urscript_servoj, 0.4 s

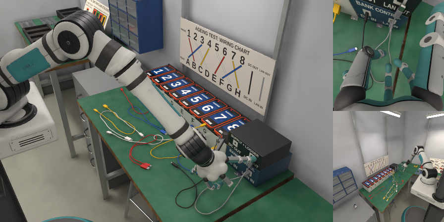R joints 48 51 89 58 28 30, 599 -440 105, 56 -1 -83, -51 -79 -33, 27, tips 0 -21 146, 110 -36 132, 13 18 146, -13 18 146, -109 -36 132. Torso joints 737. Base. Camera 75 -950 861, 42 71 -57, 85 -52 -1
servoj([0.8308, 0.8873, 1.5458, 1.0179, 0.4934, 0.5317])
rq_move(211)
set_thumb([0.000, -0.021, 0.146])
set_index([0.110, -0.036, 0.132])
set_middle([0.013, 0.018, 0.146])
set_ring([-0.013, 0.018, 0.146])
set_little([-0.109, -0.036, 0.132])
set_torso([0.737])
set_base([0.000, 0.000, 0.0000])

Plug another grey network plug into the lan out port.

servoj([0.8114, 0.9143, 1.4955, 0.5691, 0.5137, 1.3688])
rq_move(214)
set_thumb([0.000, -0.021, 0.147])
set_index([0.112, -0.037, 0.130])
set_middle([0.012, 0.017, 0.147])
set_ring([-0.012, 0.018, 0.147])
set_little([-0.113, -0.037, 0.129])
set_base([0.000, 0.000, 0.0003])
